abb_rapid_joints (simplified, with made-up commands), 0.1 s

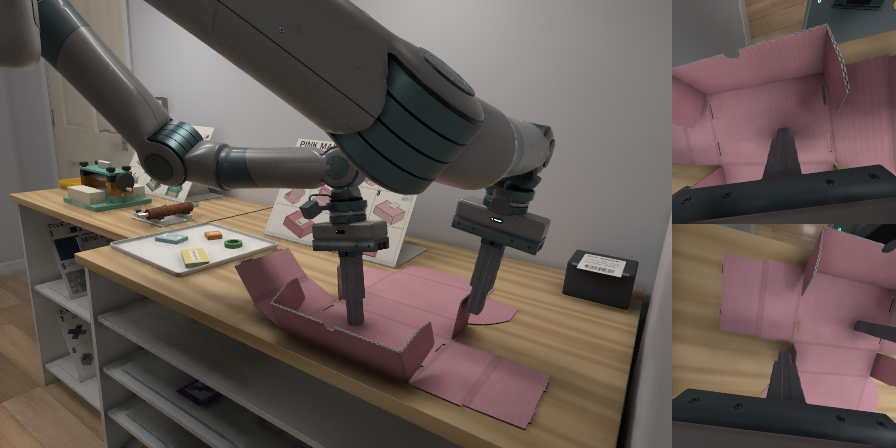R joints 48 31 -51 64 61 -86 1, 678 -301 67, -5 13 -99, -35 93 14, 0. L joints 36 -7 -55 69 33 -85 73, 543 -159 16, -1 -22 -97, -34 92 -21, 0. Torso joints 906. Base. Camera 104 -730 375, 55 80 -26, 83 -56 4
T_ROB_R: MoveAbsJ [48.3,30.8,-50.6,64.5,60.6,-86.4,1.4], v10, fine, tool0;
T_ROB_R: g_MoveTo 0.0;
T_ROB_L: MoveAbsJ [35.6,-6.7,-55.2,68.6,33.1,-84.9,73.2], v10, fine, tool0;
T_ROB_L: g_MoveTo 0.0;
Set_torso [906.3];
Set_base [0.0,0.0,0.0];

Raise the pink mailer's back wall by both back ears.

T_ROB_R: MoveAbsJ [50.0,29.8,-52.3,64.9,58.3,-88.4,3.8], v80, fine, tool0;
T_ROB_R: g_MoveTo 15.0;
T_ROB_L: MoveAbsJ [35.5,-6.8,-55.2,67.5,33.1,-84.0,72.7], v50, fine, tool0;
Set_base [0.1,-0.2,0.0];
